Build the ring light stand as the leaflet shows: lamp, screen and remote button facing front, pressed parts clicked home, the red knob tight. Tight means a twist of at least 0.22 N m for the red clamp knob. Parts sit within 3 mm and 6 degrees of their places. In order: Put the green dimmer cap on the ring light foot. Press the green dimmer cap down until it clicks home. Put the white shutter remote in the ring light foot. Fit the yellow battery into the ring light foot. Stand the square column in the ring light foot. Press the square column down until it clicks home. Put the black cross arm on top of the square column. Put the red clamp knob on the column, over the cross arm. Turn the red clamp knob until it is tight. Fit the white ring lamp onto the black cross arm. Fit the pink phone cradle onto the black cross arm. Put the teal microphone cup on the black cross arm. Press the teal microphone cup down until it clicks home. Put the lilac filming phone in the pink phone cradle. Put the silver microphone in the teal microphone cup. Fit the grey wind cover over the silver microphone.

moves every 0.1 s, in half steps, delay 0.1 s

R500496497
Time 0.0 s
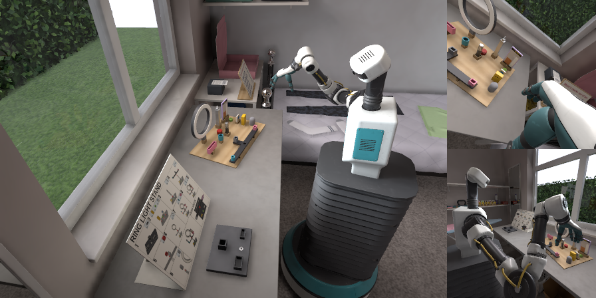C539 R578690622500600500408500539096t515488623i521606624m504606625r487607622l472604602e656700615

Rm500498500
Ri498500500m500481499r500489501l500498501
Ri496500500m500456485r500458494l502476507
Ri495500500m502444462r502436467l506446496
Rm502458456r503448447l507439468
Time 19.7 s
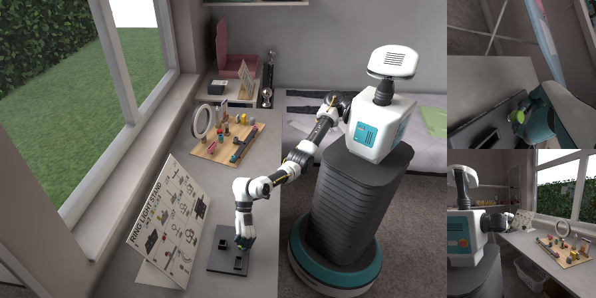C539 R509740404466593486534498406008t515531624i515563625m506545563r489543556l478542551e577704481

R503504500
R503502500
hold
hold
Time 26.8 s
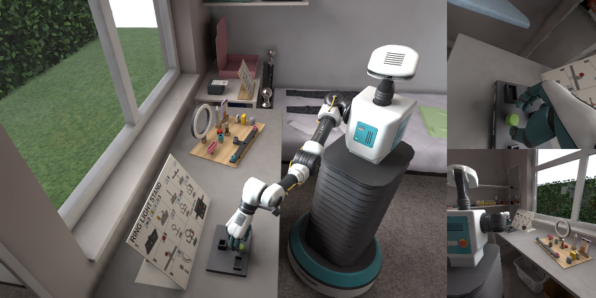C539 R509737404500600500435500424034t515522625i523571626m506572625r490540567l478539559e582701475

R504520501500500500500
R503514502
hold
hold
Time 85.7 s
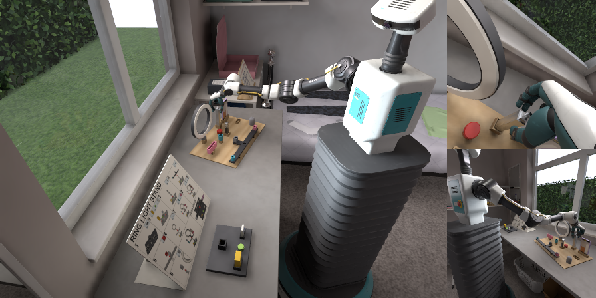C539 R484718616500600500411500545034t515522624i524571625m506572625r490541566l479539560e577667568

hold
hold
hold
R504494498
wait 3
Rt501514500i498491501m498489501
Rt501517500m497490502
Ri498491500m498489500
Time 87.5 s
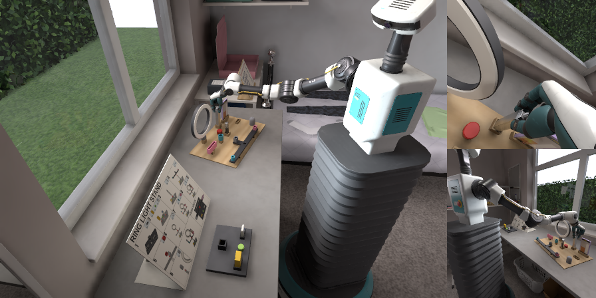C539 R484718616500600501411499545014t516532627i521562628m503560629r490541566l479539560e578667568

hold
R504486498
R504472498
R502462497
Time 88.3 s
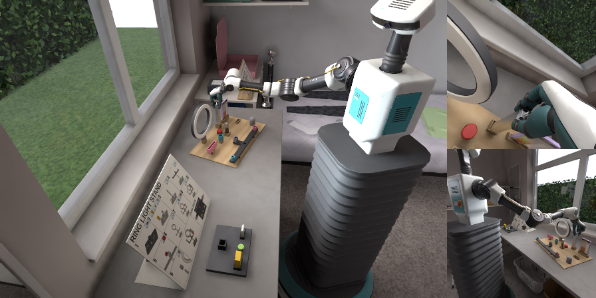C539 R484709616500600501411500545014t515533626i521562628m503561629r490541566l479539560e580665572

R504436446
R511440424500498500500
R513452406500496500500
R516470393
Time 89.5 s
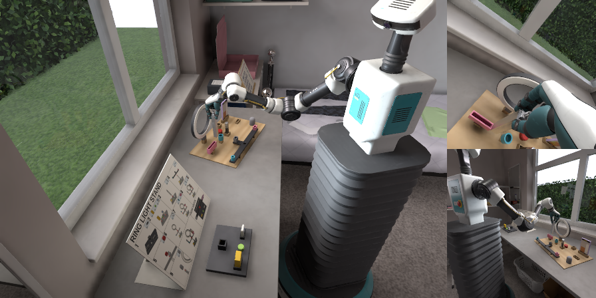C539 R479695557500600499408500539014t514533626i521562628m503561629r490541566l479539560e573682541

R470524409500496500500
R475526422
R478524438502498501500
R484520454
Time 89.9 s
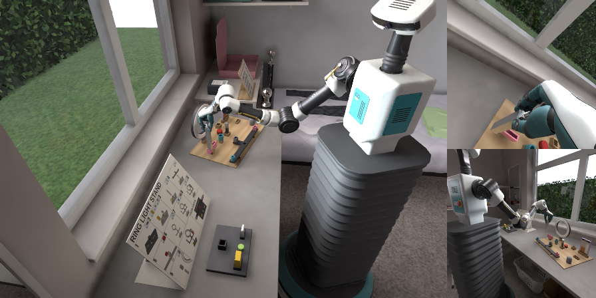C539 R473700540500600499407501537014t514533626i521562628m503561629r490541566l479539560e569683528

R489514467
R496508482
hold
hold
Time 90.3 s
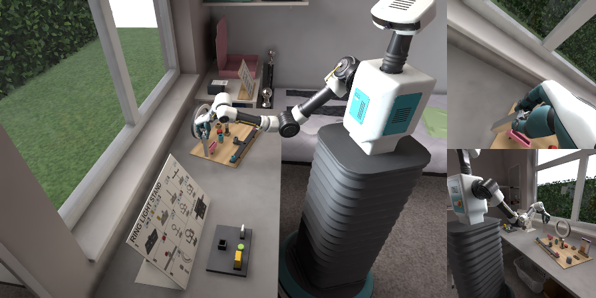C539 R470704533500600500407500537014t514533626i521562628m503561629r490541566l479539560e568683521

hold
hold
hold
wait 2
B499503502
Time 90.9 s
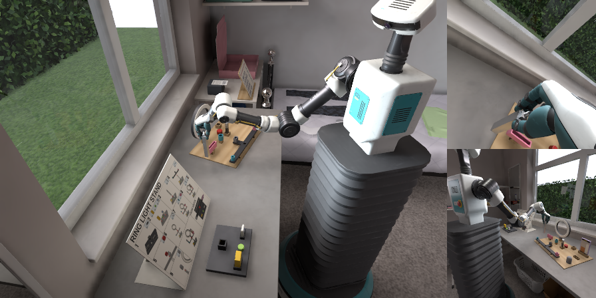C539 R470705533500600500407500537014t514533626i521562628m503561629r490541566l479539560e568683521

R503496500 B498510507
B495521514
B493532522
B490541528
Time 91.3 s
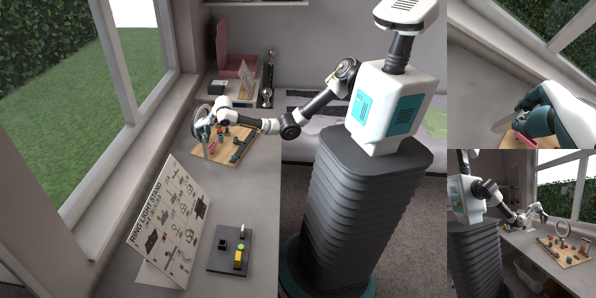C539 R471705519500600499406500533014t514533626i521562628m503561629r490541566l479539560e570683510

B489548532
B488552535
B487554536
B487552535
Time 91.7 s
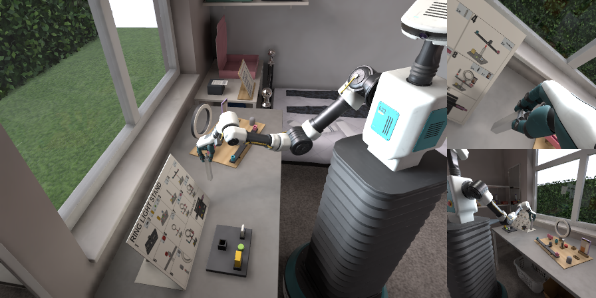C539 R476704485500600500403500525014t514533626i521562628m503561629r490541566l479539560e574683490

B488549533
B489542530
B491534524
B494525517
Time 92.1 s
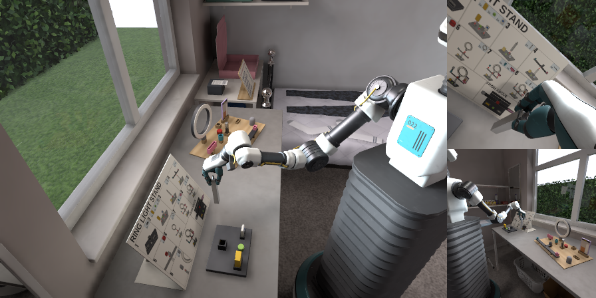C539 R485704451500600500401500515014t514533626i521562628m503561629r490541566l479539560e582683465

B497514509
hold
hold
hold
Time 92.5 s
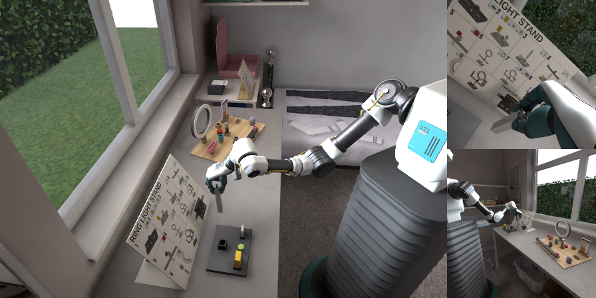C539 R487704443500600500401500513014t514533626i521562628m503561629r490541566l479539560e585683456

hold
hold
hold
hold
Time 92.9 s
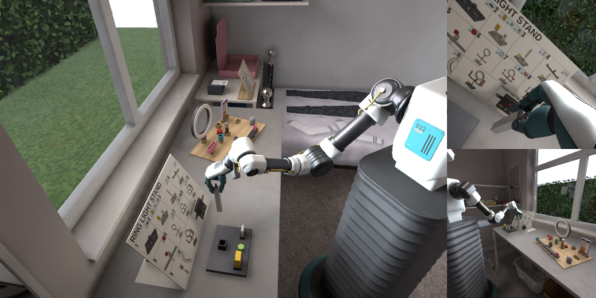C539 R487705443500600500401500513014t514533626i521562628m503561629r490541566l479539560e585683456

hold
hold
hold
R504494481
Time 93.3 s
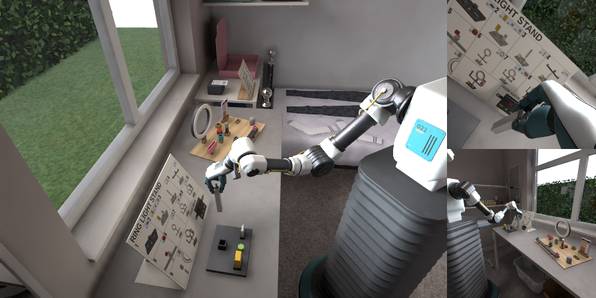C539 R487705443500600500401500513014t514533626i521562628m503561629r490541566l479539560e585683456

R508492459
R511490441500502503500
R510486431502502504500
R510482421502502504500
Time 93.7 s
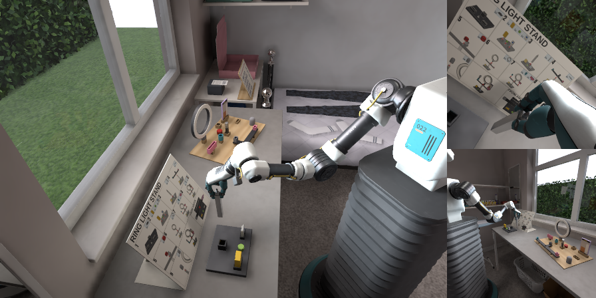C539 R488703432498600500401498514014t514533626i521562628m503561629r490541566l479539560e587682447

R510476414
R512476412500502503500
R513482421502504504500
R511494434
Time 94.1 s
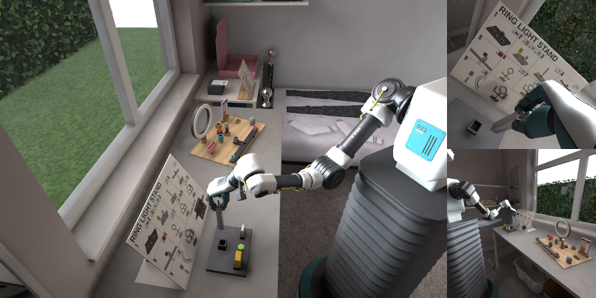C539 R490700416497600501401497515014t514533626i521562628m503561629r490541566l479539560e588679436

R507506449
R505518472499500502500
R504522488
R504514498
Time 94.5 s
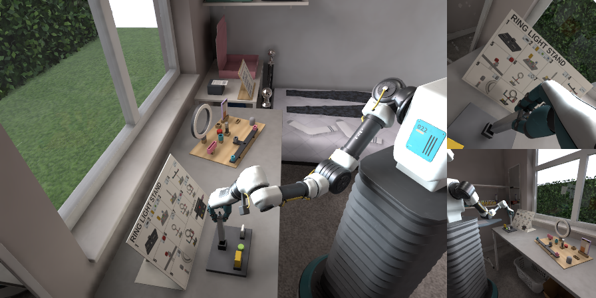C539 R491704407495600501401495516014t514533626i521562628m503561629r490541566l479539560e590677429

hold
R503496500
hold
hold
R504502498502502501500
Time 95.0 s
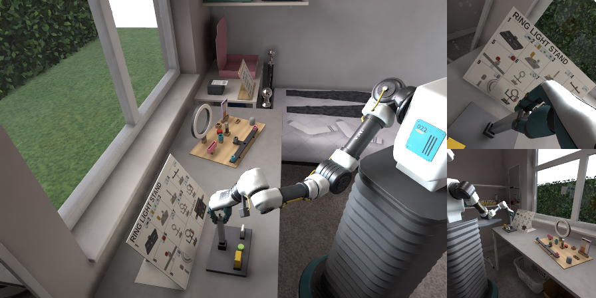C539 R491704407495600501401495516014t514533626i521562628m503561629r490541566l479539560e590677429

R504508498
R504508498
R501506498
R503506500
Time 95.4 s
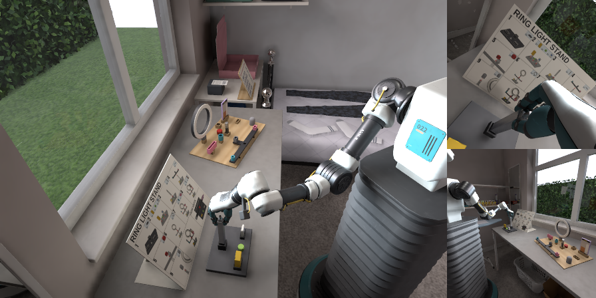C539 R491707407495600502402495517014t514533626i521562628m503561629r490541566l479539560e591678429

R503506500
R503504500
R503504500
R503502500
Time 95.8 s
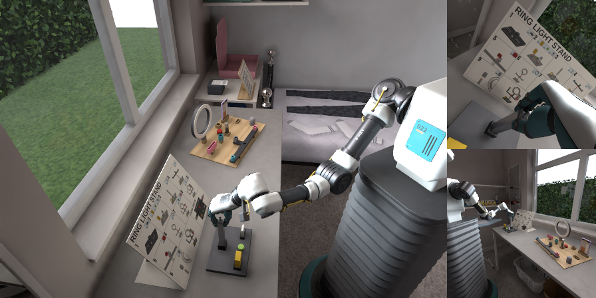C539 R491709407495600502402495517014t514533626i521562628m503561629r490541566l479539560e591678429

hold
hold
R504502498t501517495i501485495m503488494l500500499
R503510500500502500500t504535485i499476491m502479488r500500497l500501498
R503514500500504500500t507551471i496469486m500470482l501500497
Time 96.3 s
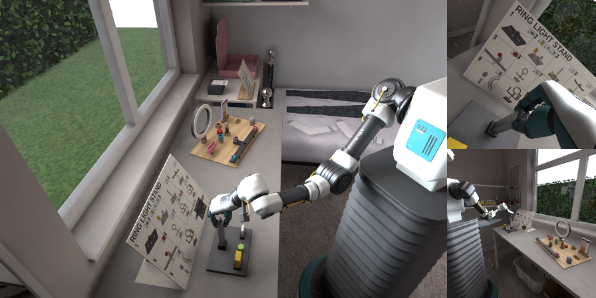C539 R491710407495600502402495517014t515532627i524561628m506561629r490541566l479539559e591678429

R503516500t507557464i493471486m496469481r500500497l501501497
R503518500500502500500i491472486r500500497
R503514500i493473486m496469481r500500497l501500498
R503514500t508555465m498468480r500500497l500500498
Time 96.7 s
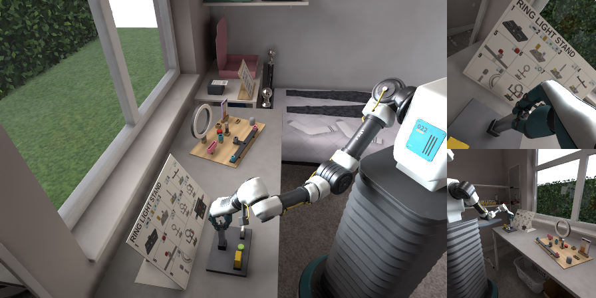C539 R491713407495600502402495519009t515533626i525555626m506561628r490541563l479540556e591679430

R503516500
R503518500r500500497l500500498
R504526501
R503532502t512553466i494481490m499465479r500501497l500501498
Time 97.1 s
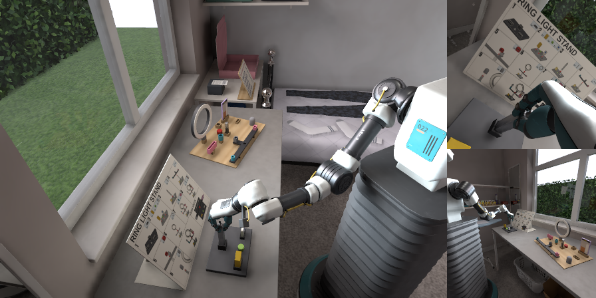C539 R491715407494600502402494519006t512535625i524550625m505563629r490540560l479540554e592679430

R502538501t511552467i494479488m499466480l500501498
R502538501
R500536503
R500526503t511552467r499501499l500501499
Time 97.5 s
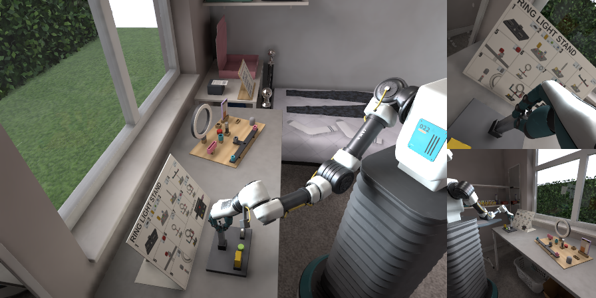C539 R491716407493600502402493519004t512536625i523548624m505564629r490541557l479541552e591679430

R502516504
R502514501
hold
hold
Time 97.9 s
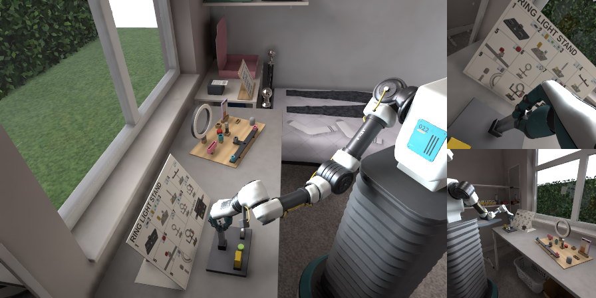C539 R491715407494600502402494520004t511536625i523547624m505564629r490542556l478541551e591679430

R503510502t511550470i495483490m499467481r500501499
R500508503t509544476i496486492m499470484l500501499
R500502503t508536483i497490495m499473487
R502496501t506529489i498493497m500477490r500501499
R502484501t505521493i499497498m499481492
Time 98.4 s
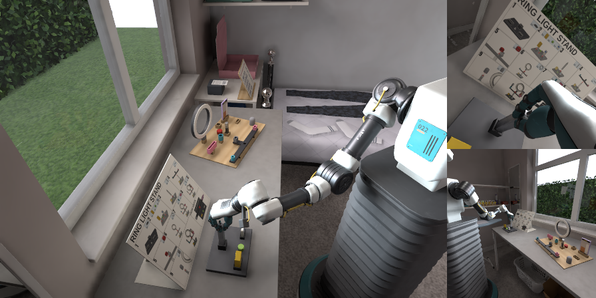C539 R491715407495600502402495520005t512536625i523548624m508564629r490543555l478542550e592679430

R502470501t504517495i499498499m497483493
R500454500t504515495i499499499m498484493
R500440500t504513497i499499500m499485494r500500501l501499501
R503436500t502512497i499500500r500499502l501499502
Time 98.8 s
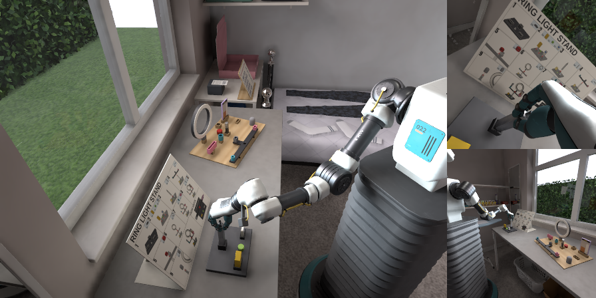C539 R491713407496600502402496519007t513535626i524549624m506565630r490543555l478543550e592679429

R506446499m499490496r500499503
R503462500t500506498m500496498r500499503l501499502
R501474498t500504499m500498499l501499502
Rt501503499i500499500r500499502l500499502
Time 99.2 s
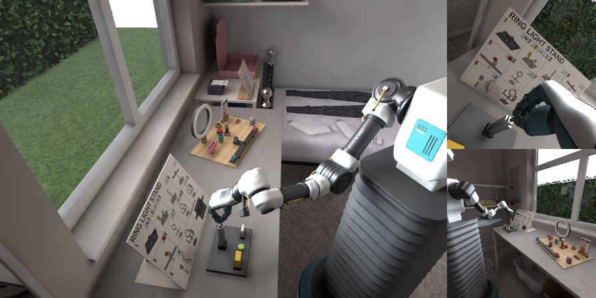C539 R491702407495600502402495519000t515542624i523551625m506552625r490542558l478541552e590677428

R502494497r500499502l500499502
Rt501503499
Rr500500502l501500502
hold
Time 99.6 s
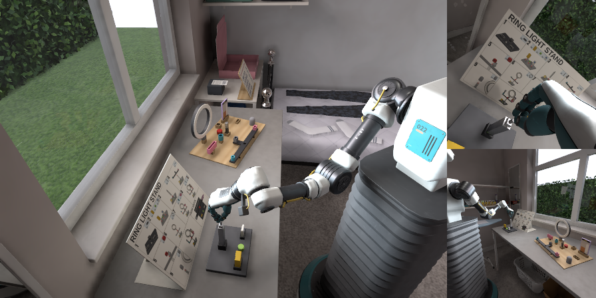C539 R491701407495600502402495519000t515542624i523552625m506553625r490541560l478540554e590676428

hold
hold
Rt500501500i500500499m501500500
Rt500494500i501507500m500506500r500499502l500500501
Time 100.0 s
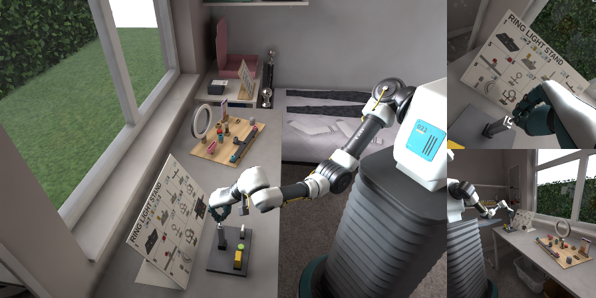C539 R491701407495600502402495519000t515542624i523551625m506553625r490541562l479540556e590676428

Rt500485501i502514501m500515501r500500502l500499503
R503496500t500481500i500518500m500517500r500500502
Ri499514500m500513500r500500502
Rl500500501
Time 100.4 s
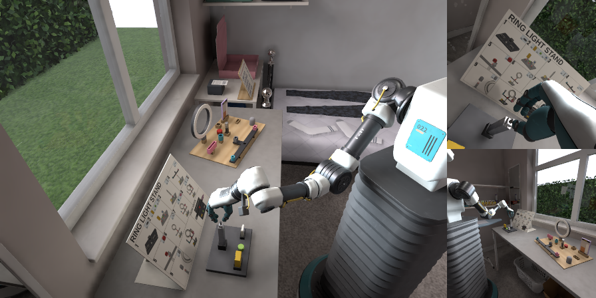C539 R491701407495600502402495519019t515530625i525564626m506565625r490541564l479539558e590676428

Rr500500502l500500501
Rr500499501
hold
hold
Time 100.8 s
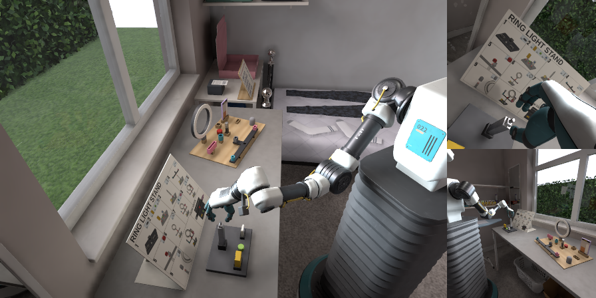C539 R491701407495600502402495519034t515522624i523571625m506571625r490540566l478539559e590676428

hold
R503496500500500497500t501504500i500499500m500499500
R503498500498500496500t501516496i500493498m500493498r500501498l500500499
R503500500499500494500t501507499i500496500m500497500r500501500l501500500
R504504498499500494500t501517495i499491498m500491497r500501498l501500498
